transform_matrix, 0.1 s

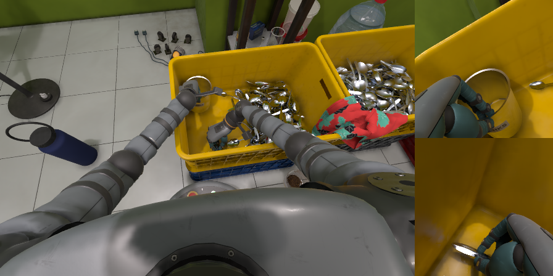R 341 -91 278, -27 -3 -96, -5 100 -2, 0, tips 15 35 124, 16 56 126, 7 44 64, -10 41 57, -22 42 51. L 549 -40 371, 13 -19 -97, -99 -4 -12, 0, tips 15 -35 124, 23 -49 125, 6 -51 125, -11 -43 56, -22 -42 51. Camera 110 -10 989, 37 -6 -93, -16 -99 0
right matrix: -0.961 -0.049 -0.271 0.341 -0.042 0.999 -0.029 -0.091 0.272 -0.016 -0.962 0.278; gripper: 0.000; thumb: 0.015 0.035 0.124; index: 0.016 0.056 0.126; middle: 0.007 0.044 0.064; ring: -0.010 0.041 0.057; little: -0.022 0.042 0.051
left matrix: 0.014 -0.992 0.128 0.549 -0.982 -0.038 -0.186 -0.040 0.190 -0.123 -0.974 0.371; gripper: 0.000; thumb: 0.015 -0.035 0.124; index: 0.023 -0.049 0.125; middle: 0.006 -0.051 0.125; ring: -0.011 -0.043 0.056; little: -0.022 -0.042 0.051

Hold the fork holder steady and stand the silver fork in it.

right matrix: -0.962 -0.048 -0.270 0.342 -0.042 0.999 -0.029 -0.095 0.272 -0.016 -0.962 0.286; thumb: 0.017 0.042 0.122; index: 0.017 0.049 0.123; middle: 0.007 0.045 0.063; ring: -0.011 0.043 0.056; little: -0.021 0.042 0.051
left matrix: 0.014 -0.992 0.128 0.549 -0.982 -0.038 -0.186 -0.041 0.190 -0.123 -0.974 0.371; thumb: 0.016 -0.044 0.122; index: 0.023 -0.046 0.124; middle: 0.006 -0.048 0.123; little: -0.022 -0.041 0.052
